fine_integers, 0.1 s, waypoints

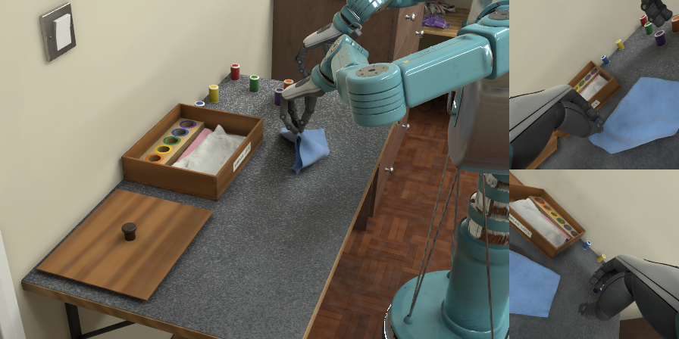R 501 -15 151, 0 0 -100, 100 0 0, 41, tips 15 19 124, 21 74 125, 4 74 125. L 477 206 114, 0 0 -100, -100 0 0, 0, tips 13 -40 125, 21 -48 125, 4 -49 126. Base. Camera 88 1522 845, 30 -79 -53, -93 -36 1
50133,-1496,15133,22217,22169,-32,4065,1471,1879,12430,2123,7447,12513,405,7441,12546,47723,20646,11421,22188,-22199,-62,0,1279,-4030,12494,2076,-4837,12474,363,-4888,12560,0,0,0

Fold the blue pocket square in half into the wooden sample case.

50817,909,12633,22341,22124,-88,4062,1483,1955,12441,2120,7454,12511,408,7455,12520,49807,23588,7421,22141,-22327,22,19,1677,-6126,11583,1951,-3557,11871,480,-4241,12149,19,50,2
